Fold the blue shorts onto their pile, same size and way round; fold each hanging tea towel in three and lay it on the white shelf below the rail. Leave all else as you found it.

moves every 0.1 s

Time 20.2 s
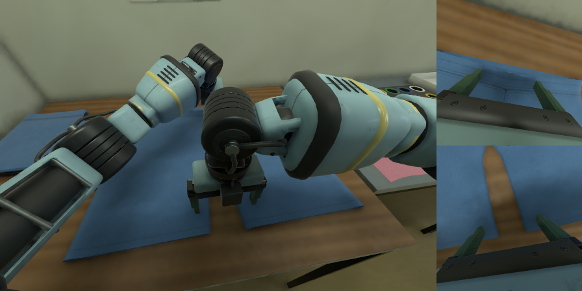C545 R499591296500600500599500516110e576537289 L483589395492586550599500516110e441558308 E508545

R499510497 L501513501
R500507498500499500500 L500510500
R500504499 L500504500
hold
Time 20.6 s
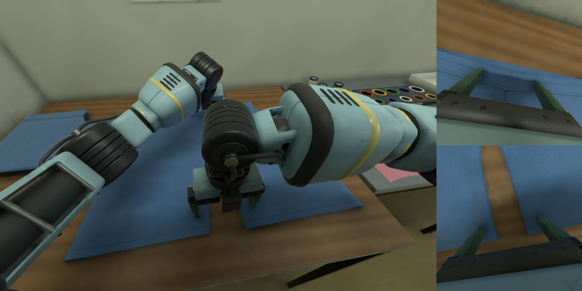C545 R499594296500600500599500517110e576539289 L483593396492586550599500516110e442560308 E508545

hold
hold
R500501500 L500502500
R500503500 L500504501
R500506500 L500506501
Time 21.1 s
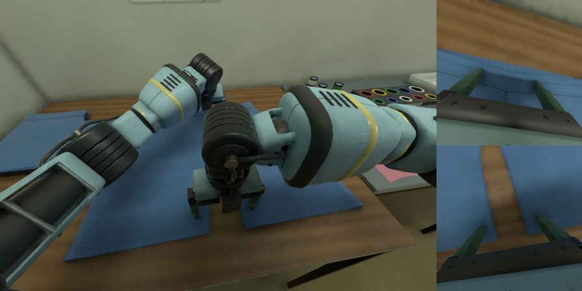C545 R499595296500600500599500517110e576539289 L483594396492586550599500516110e442560308 E508545

R500507500 L500507500
R500506500 L500507500
R500504501 L500508500499500500500
R500503501
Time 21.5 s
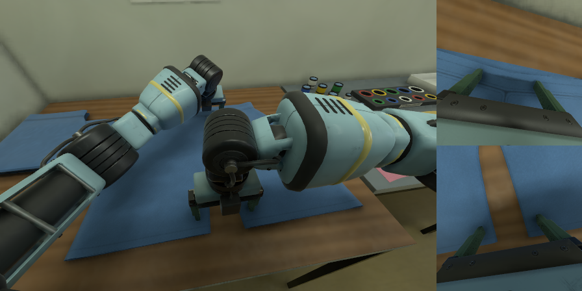C545 R499597296500600500599500516110e576541290 L483594396492586550599500516110e442561308 E508545

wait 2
R500502501
R500503501
hold
R500504501500500500490 L500507500499500500490
hold
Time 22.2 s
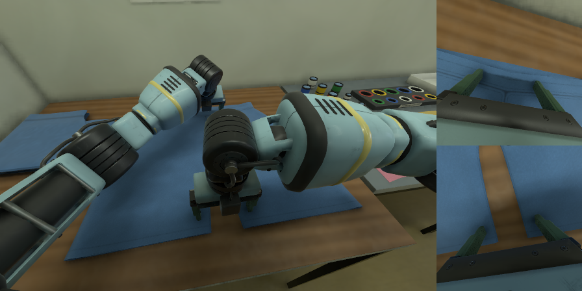C545 R499597296500600500599500517100e576541290 L483594396492586550599499516101e441561308 E508545

R501504501
L499507501
R501504501500500500490 L499507501498500500490
hold
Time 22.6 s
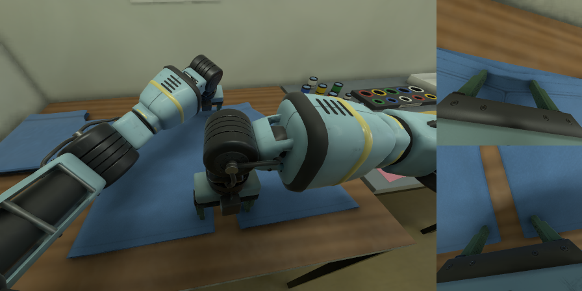C545 R499597296500600501599500517091e576541290 L483594396492586550599500516091e442561308 E508545

hold
hold
R500504501499500499490 L499507500499500500490
hold
R501504500500500500500
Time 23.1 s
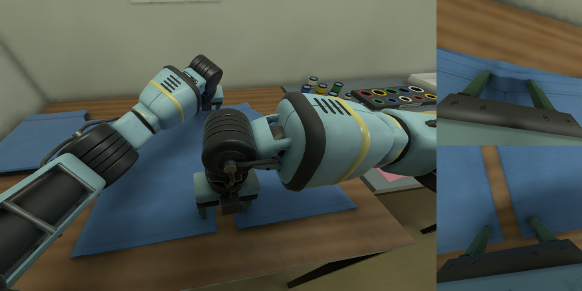C545 R499597296500600500599500517081e576541290 L483594396492586550599499516082e442561308 E508545

hold
R501504501500500500490 L499507500499500500490
R500504501499500499490
hold
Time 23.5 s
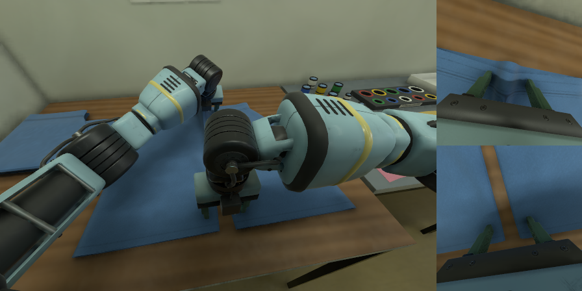C545 R499597296500600501599500517072e576541290 L483594396493586550599499516072e441561308 E508545

hold
R501504500500500500490 L499507501499499500490
R501504500500500500490 L499507501499499500490
hold
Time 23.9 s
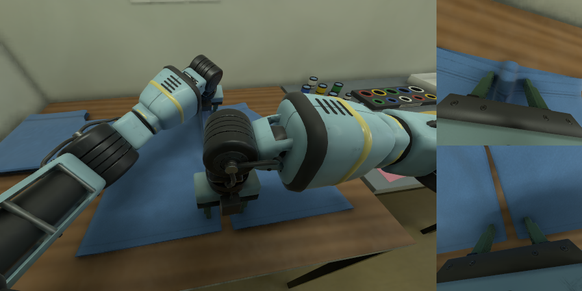C545 R499597296500600500599500517062e576541290 L483594396492586550599499517063e442561308 E508545

hold
R500504501500500500490 L499507500499500500490
R500504501500500500490 L499507500499500500490
R501504500499500500490
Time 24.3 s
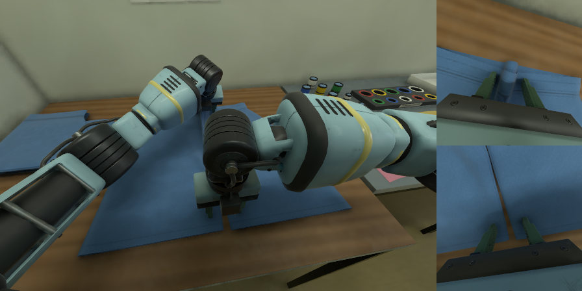C545 R499597296500600501599500517054e576541290 L483594396492586550599499516054e441561308 E508545

R501504500
R501504500500500499490 L499507501499500500490
R500504500500500499490 L499507501499500500490
R500504500499500500504 L499507500499500500490
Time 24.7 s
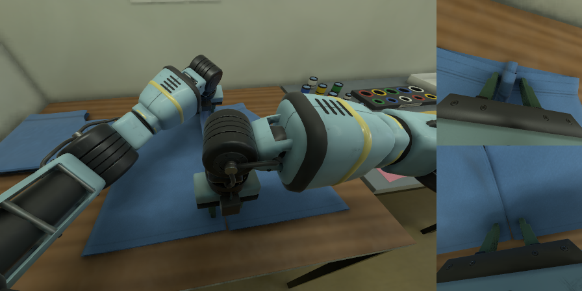C545 R499597296500600501599500517042e576541290 L483594396492586550599499516044e441561308 E508545

hold
L500507500499500500503
hold
R501504501500500500490 L499507500498500500490
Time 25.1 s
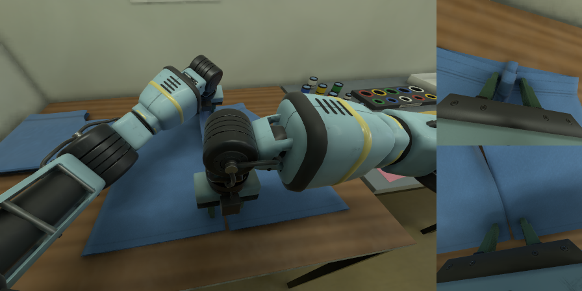C545 R499597296500600500599500517046e576541290 L483594396492586551599499516045e441561308 E508545

L499507500498500500490
hold
hold
R500504500499500499490 L499507501499500500490
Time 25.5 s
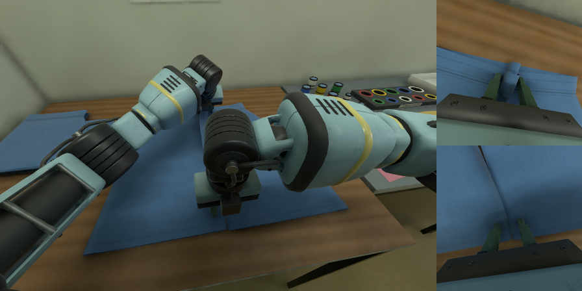C545 R499597296500600501599500517036e576541290 L483594396493586550599499516035e442561308 E508545

L499507501499500501490
R500504501500500500500
L499507500499499500500
R501504500500500500490 L499507500499499500490
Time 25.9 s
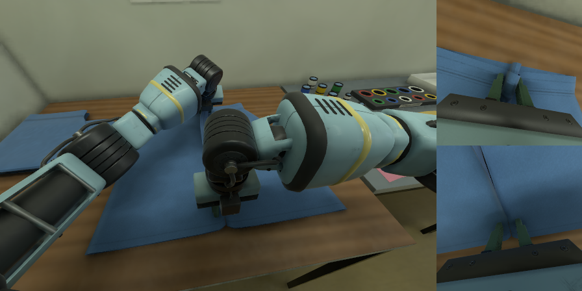C545 R499597296500600500599500517027e576541290 L483594396492586550599500516026e442561308 E508545

L499507500499500500490
hold
hold
R500504501499500500491 L499507501499500500492
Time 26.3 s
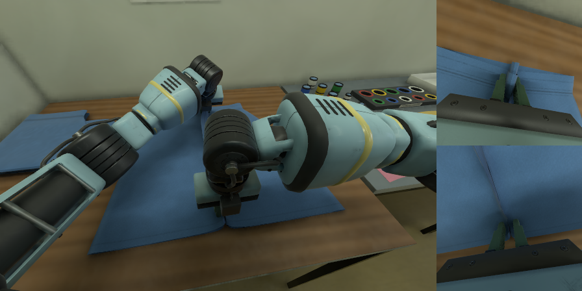C545 R499597296500600501599500517018e576541290 L483594396492586550599500516016e442561308 E508545

hold
hold
hold
R501504500500500499495 L499507500499500500495
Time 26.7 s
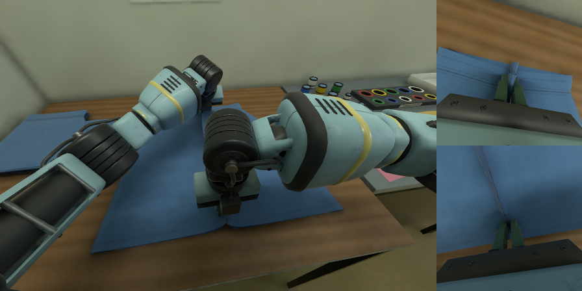C545 R499597296500600500599500517009e576541290 L483594396492586550599499516009e442561308 E508545

R501504500500500499495 L499507500499500500495
hold
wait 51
R501500501
R501496501
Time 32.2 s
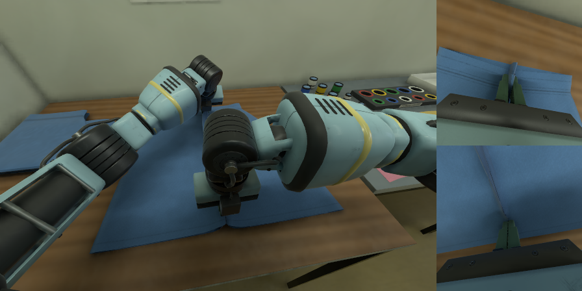C545 R499597296500600500599500517000e576541290 L483594396493586551599499516006e441561308 E508545

R500493501
R500491501500500500537
R499492501
R499495502500500500540
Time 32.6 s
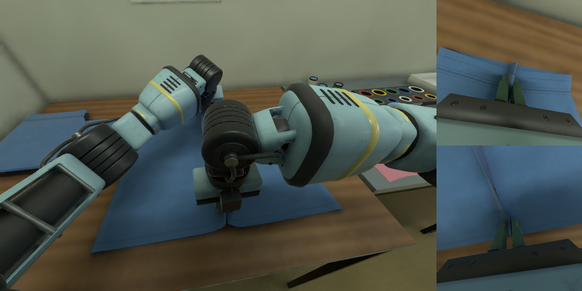C545 R499593296500600500599500517019e576539290 L483594396493586550599499516006e441561308 E508545

R500497503500500500540
R500498503499500500540
R500499503499500500540
R500500502500500500540
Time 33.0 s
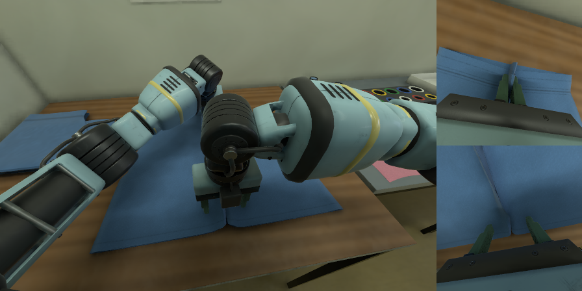C545 R499592297500600500599500517076e576539290 L483594396493586550599499516006e441561308 E508545

R500501501500500500533
hold
hold
R500502501
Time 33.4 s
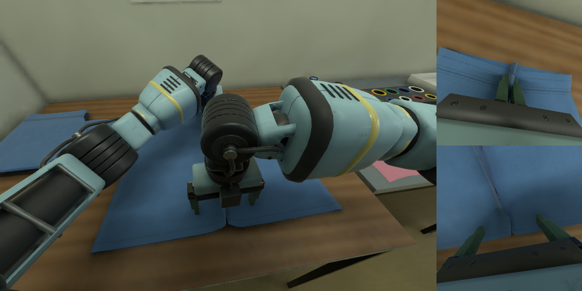C545 R499592297500600500599500517109e576539290 L483594396493586550599499516006e441561308 E508545

hold
R500502501
hold
hold
